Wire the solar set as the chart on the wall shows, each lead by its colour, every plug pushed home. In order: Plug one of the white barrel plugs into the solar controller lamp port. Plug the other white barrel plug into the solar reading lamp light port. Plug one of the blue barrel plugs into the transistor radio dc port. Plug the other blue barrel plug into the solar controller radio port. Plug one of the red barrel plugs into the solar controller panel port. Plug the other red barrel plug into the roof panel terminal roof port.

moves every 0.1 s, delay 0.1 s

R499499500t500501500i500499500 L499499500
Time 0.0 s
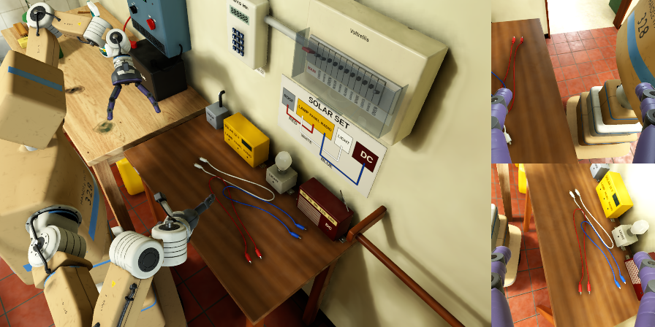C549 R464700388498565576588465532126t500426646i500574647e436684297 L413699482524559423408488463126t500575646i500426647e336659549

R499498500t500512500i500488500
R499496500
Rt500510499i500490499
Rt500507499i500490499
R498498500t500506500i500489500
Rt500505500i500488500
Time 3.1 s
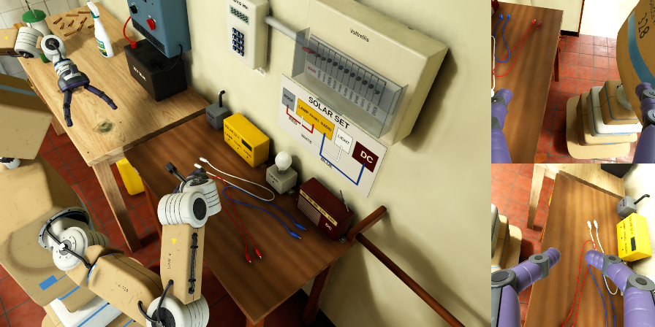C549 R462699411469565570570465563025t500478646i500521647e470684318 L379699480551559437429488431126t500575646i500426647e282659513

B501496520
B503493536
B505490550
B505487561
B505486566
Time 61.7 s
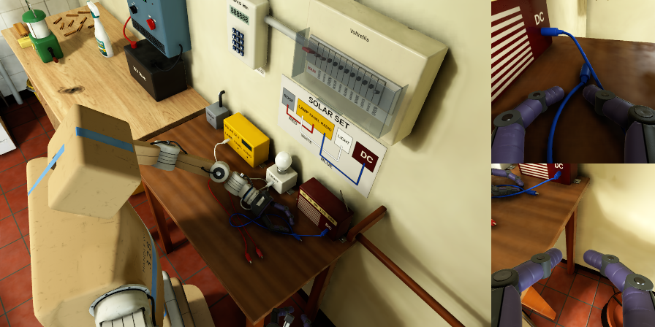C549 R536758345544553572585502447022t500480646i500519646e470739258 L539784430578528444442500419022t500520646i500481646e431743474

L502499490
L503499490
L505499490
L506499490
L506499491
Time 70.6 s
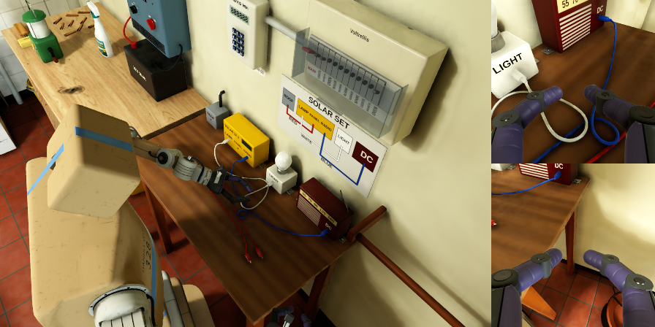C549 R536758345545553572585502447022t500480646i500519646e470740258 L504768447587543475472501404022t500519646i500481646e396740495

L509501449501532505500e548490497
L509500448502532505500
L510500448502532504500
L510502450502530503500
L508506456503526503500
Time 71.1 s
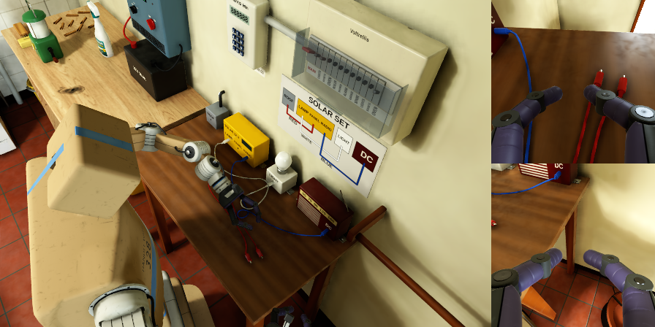C549 R536758345545553572585502447022t500480646i500519646e469739258 L509770419557550434424500435022t500519646i500481646e423736489

L505509467503520502500
L502512484501510501500
L500510495500504500500
L499505500500501500500
L499500500
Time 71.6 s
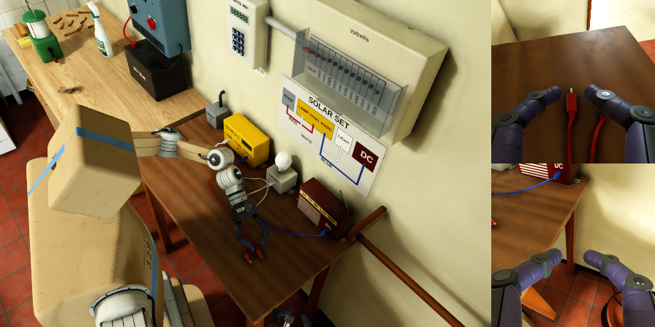C549 R536758345544553572585502447022t500480646i500519646e469739258 L511775407538552424411500455022t500519645i500481646e434734482

hold
hold
L499502501496499498500
L499505501492499496500
L500508502489500494500
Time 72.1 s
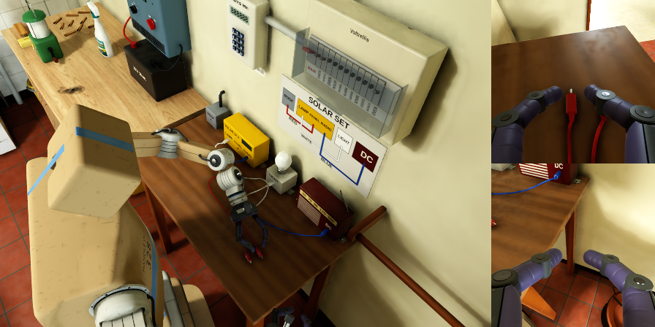C549 R536758345544553572585502447022t500480646i500519647e469739258 L511776407540549422411500454022t500519645i500481646e432736481

L500511502487500493500
L499515501488499493500
L499516501491499495500
L499512501494499497500
L499506501
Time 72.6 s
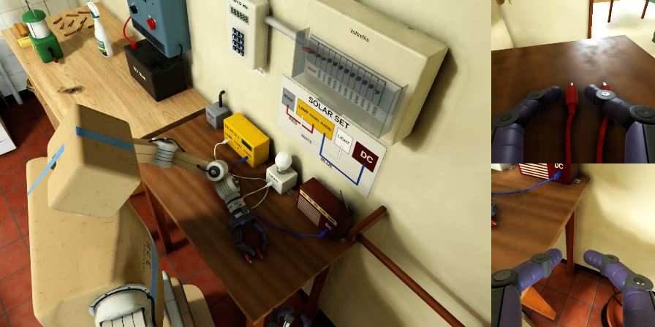C549 R536758345544553572585502447022t500480646i500519646e469739258 L512783407544529415411500454022t500519645i500481646e428743477

L498502500
Lt500500501
hold
Lt500501501i500500501
L499500500
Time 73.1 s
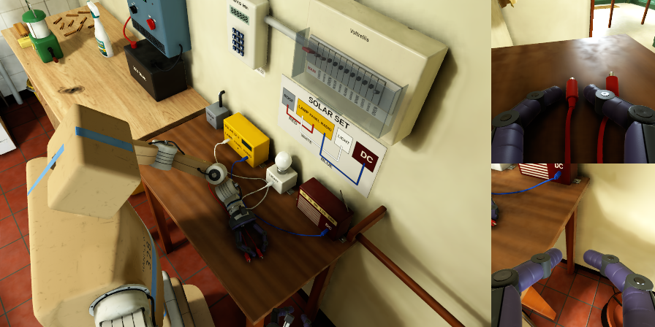C549 R536758345544553572585502447022t500480646i500519647e469739258 L512784407545528415411500454021t500519646i500481646e428743477

hold
hold
Lt500495500i500506500
hold
Lt500494500i500506500
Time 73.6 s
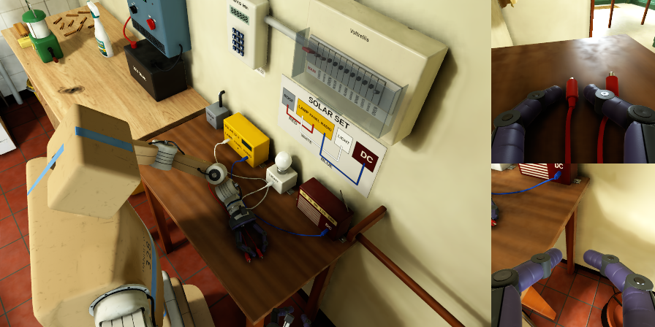C549 R536758345544553572585502447022t500480646i500519647e469739258 L512784407545527415411500454018t500518647i500483647e428743477

Lt500494499i500506499
Lt500494499i500506499
Lt500498499i500502499
Lt500485493i500522489
Lt500472484i500539474
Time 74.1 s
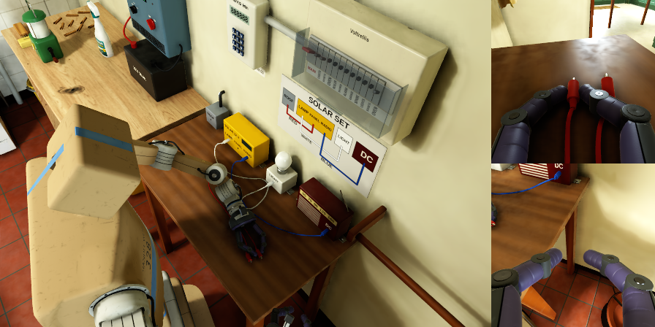C549 R536758345544553572585502447022t500480646i500519647e469739258 L512784407545527415411500454010t500514647i500488647e428743477

L499498501t500463476i500548461
L499491501t500464476
L499482502t500467479i500545466
L497474505500498500500t500473484i500539474
L494471512500494500500t500478488i500532481e483497519
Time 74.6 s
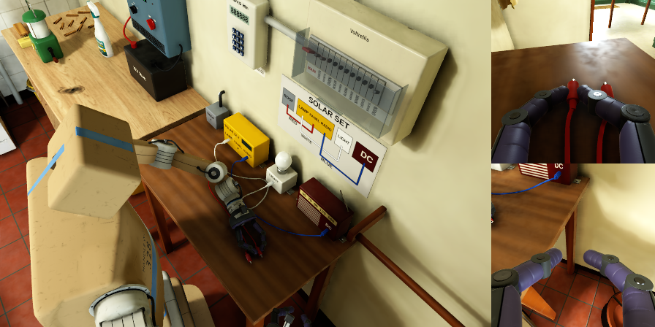C549 R536758345544553572585502447022t500480646i500519646e469739258 L512779407545528415412500453005t500511645i500489646e426742480

L488478527500486500500t500483492i500525487e464502524
L482489541500479500500t500481491i500528485
L479495548499475499500t500477488i500533480
L479498551499474499500t500474485i500537476
L480499552500473500500t500471482i500541471
